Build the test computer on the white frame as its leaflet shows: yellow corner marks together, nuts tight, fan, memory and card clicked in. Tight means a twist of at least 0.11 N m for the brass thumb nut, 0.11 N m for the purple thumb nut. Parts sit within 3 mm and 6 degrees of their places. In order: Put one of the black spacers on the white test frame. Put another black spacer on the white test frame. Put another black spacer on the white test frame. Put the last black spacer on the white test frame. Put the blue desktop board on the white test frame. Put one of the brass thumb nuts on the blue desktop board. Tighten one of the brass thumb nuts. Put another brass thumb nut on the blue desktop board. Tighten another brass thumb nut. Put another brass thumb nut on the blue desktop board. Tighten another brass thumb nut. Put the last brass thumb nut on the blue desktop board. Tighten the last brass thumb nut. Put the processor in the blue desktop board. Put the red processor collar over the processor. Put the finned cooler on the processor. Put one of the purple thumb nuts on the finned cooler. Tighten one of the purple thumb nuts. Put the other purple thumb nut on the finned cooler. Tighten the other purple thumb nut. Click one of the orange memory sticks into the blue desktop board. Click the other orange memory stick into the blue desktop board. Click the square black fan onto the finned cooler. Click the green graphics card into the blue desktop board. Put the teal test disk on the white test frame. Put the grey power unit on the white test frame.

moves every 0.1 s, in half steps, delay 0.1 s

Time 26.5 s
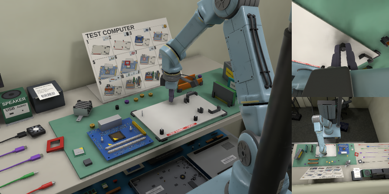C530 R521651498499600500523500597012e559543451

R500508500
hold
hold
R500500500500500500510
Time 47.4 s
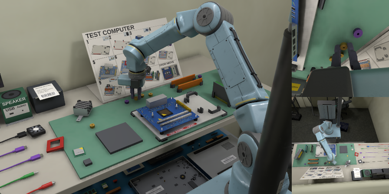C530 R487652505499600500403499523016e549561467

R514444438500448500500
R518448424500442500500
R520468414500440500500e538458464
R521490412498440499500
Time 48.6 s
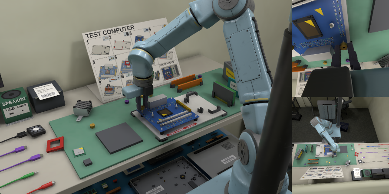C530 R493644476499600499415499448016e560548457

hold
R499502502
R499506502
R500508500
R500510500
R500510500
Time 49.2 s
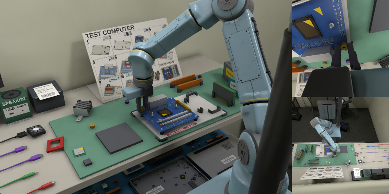C530 R493645476499600499415499448016e559548457

R500510500
hold
hold
R502502499500528500500
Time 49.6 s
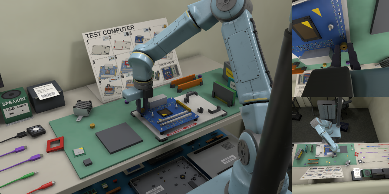C530 R493647476499600499415499448016e559549458

R503500497500558500500
R503500495500582500500
R502500492500600500500
R500500492500608500500
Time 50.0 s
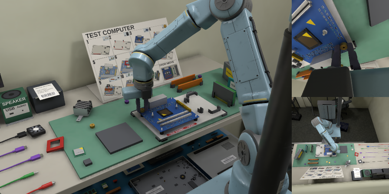C530 R494647475499600499401499484016e557547455

R498500493501608498500
R498500493501608498500
R496500493500608500500
R495500495500606500500
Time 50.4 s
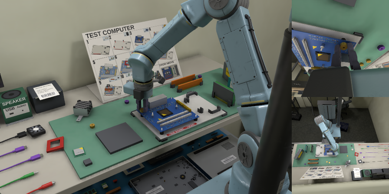C530 R493647473499600499429500570016e550542446

R493500496501608498500
R492500498501610498500
R492500498500608500500
R492500500500606500500
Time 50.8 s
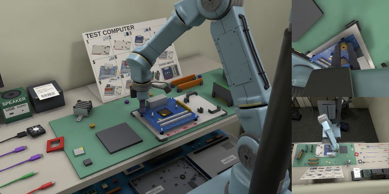C530 R492647473499600500494500600016e546541442

R491500502500608500500
R493500504500608500500
R493500504500608500500
R494500507500610500500
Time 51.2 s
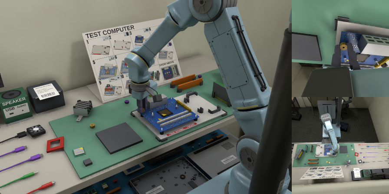C530 R490647473500600500576500565016e538540436

R496500507500608500500
R498500508500608500500
R498500508500606500500
R500500508500608500500
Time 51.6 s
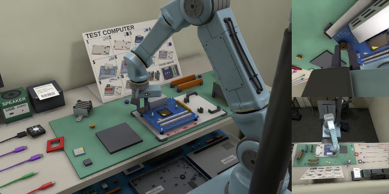C530 R490647475500600500600500498016e534541432

R502500509500608500500
R504500507500610500500
R505500505500608500500e483502485
R507500506500606500500
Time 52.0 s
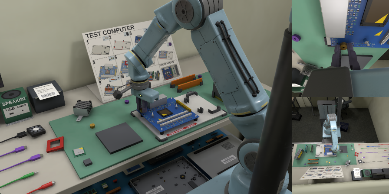C530 R491647477500600501557500418016e528541427

R507500504500604500500
R506500502500588500500
R506500502502570501500
R504500501502538501500
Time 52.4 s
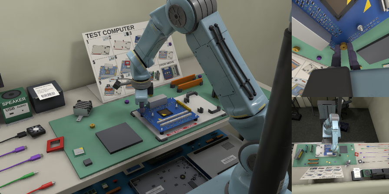C530 R492647477500600501488501401016e524542423

hold
hold
R501500502500500500510
R501500504500496500506
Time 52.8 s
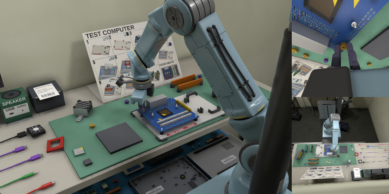C530 R492647477500600501477501403016e524542423

R499500504500472500500
R496500501500444500500
R494500500500418500500
R490500497500400500500
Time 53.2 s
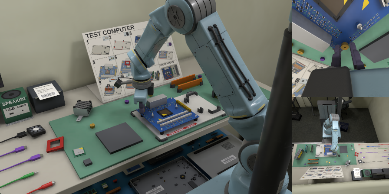C530 R492647478500600501499501400022e525542425

R491500496500394500500
R491500496500392500500
R491500494500392500500
R494500492500392500500
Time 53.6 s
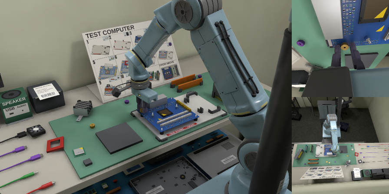C530 R490647477500600500570500429022e529541429

R498500491500392500500
R499500489500390500500
R501500488500392500500
R503500488500392500500
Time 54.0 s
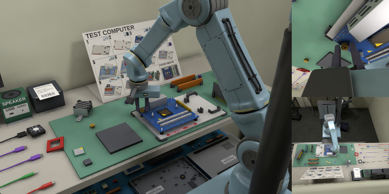C530 R489647475500600500600500504022e534541433

R504500491500394500500e529500522
R506500493500394500500
R510500494500392500500
R510500494500390500500
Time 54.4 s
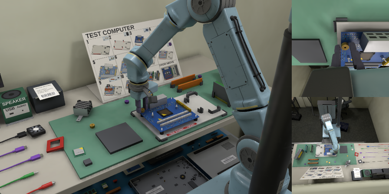C530 R490647473500600500556500583022e542541439

R511500497500392500500
R510500501500392500500
R510500503500390500500
R509502504500392500500
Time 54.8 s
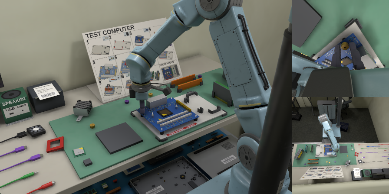C530 R492647472500600500476500597022e548541444

R509502506499392502500
R509500506499394502500
R506500508500392500500e531514533
R504500509500392500500e528518536
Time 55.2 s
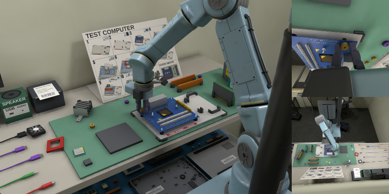C530 R494647473499600500417499556022e552543448

R501500511500394500500e524518533
R499500510500398500500
R496500509500410500500
R497500505500430500489
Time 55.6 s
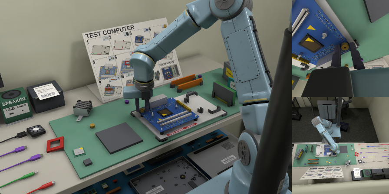C530 R494647476499600500404499471022e559548457

R496500501500460500500
R498500499500490500500
R500500500500524500500
R502500499500554500500
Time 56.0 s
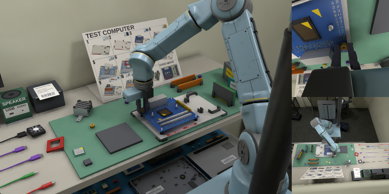C530 R493647476499600500413499450016e559548457

R503500497500580500493
R502500494500600500500
R500500494500610500500
R500500494500610500500
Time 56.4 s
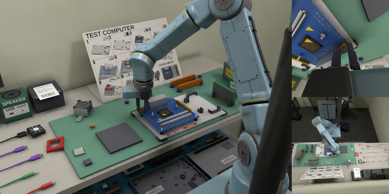C530 R494647475499600499400499502016e556546453

R498500493501610498500
R495500495501610498500
R495500495500608500500
R495500497500610500500
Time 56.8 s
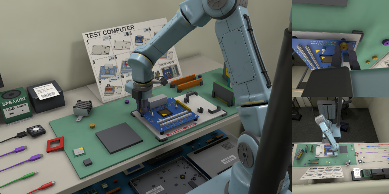C530 R493647473499600500434500575016e550542447

R492500498500610500500
R494500498500604500500
R494500500498580499500
R496500499499552498500
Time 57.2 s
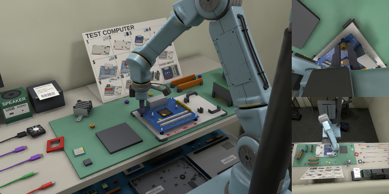C530 R491647473499600500519500598016e544541440

R498500499500538500500
R498500499500534500500
R498500499500534500500
R498500501500538500500
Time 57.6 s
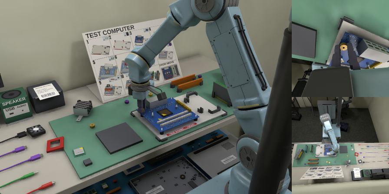C530 R491647473499600500544500590016e542541439

R496500501500564500500
R495500503498592499500
R495500505498606499500
R497500505500608500500
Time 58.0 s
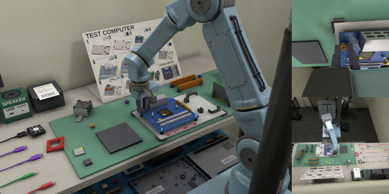C530 R490647474499600500587500550016e537540435

R498500508500608500500
R498500506500604500500e483504487
R500500506500580500500
R499500504500552500500
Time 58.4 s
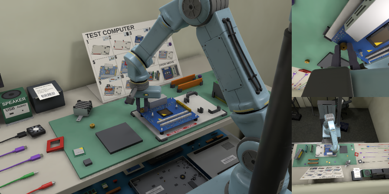C530 R490647476500600501596500473016e533541432

R499500502500538500500
R499500502499536502500
R499500502499536502500
R499500502500538500500
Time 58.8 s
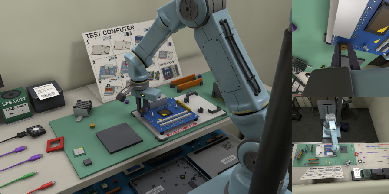C530 R490647476500600501583501444016e531541430

R501500502500562500500
R503500503500592500500
R505500503500606500500
R506502502499604502500
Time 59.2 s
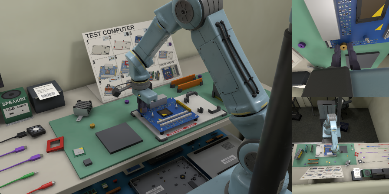C530 R491647477500600501549501413016e529541428

R506500502499590502500
R504500501500570500500
R502500501500540500500
R500500500500514500500
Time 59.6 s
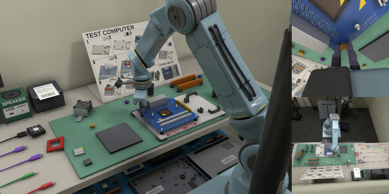C530 R492647477500600501480501402016e524542423

hold
hold
R499500502500500500510
R499500504500494500506
R497500505500472500500
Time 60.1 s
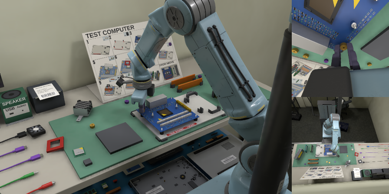C530 R493647477500600501477501403016e524542423

R494500507500444500500
R492500506500418500500
R489500503502398501500
R491500496500392500500
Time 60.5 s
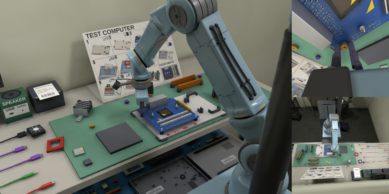C530 R491647478500600501526500403022e527542427

R493500494500392500500
R493502494500390500500
R494500490500392500500
R496500491500392500500
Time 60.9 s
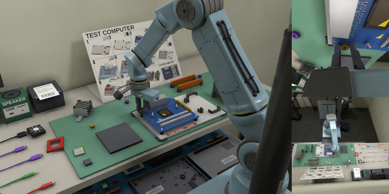C530 R489647476500600501589500454022e532541431

R501500490500394500500
R501500490500394500500
R503500490500390500500e529498524
R504500491500394500500e529498524
